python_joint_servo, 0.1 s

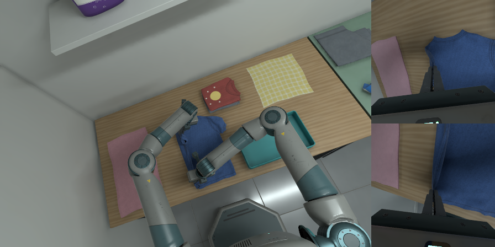R joints 84 6 -106 110 -109 57 -70, 443 161 52, 0 35 -94, -1 -94 -35, 4. L joints 95 11 -115 69 90 -85 57, 721 147 94, 4 35 -93, 0 -94 -35, 4. Torso joints 719. Base. Camera 261 29 1207, 41 6 -91, -30 -93 -20
right.servo_j([1.466, 0.104, -1.848, 1.918, -1.899, 0.997, -1.225])
right.gripper.move(0.004)
left.servo_j([1.650, 0.197, -2.014, 1.210, 1.564, -1.481, 1.000])
left.gripper.move(0.004)
torso.move(0.719)
base.move(0.000, 0.000, 0.000)

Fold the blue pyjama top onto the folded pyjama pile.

right.servo_j([1.425, 0.188, -1.848, 1.971, -1.971, 0.927, -1.234])
right.gripper.move(0.006)
left.servo_j([1.610, 0.081, -2.039, 1.114, 1.538, -1.519, 1.033])
left.gripper.move(0.000)
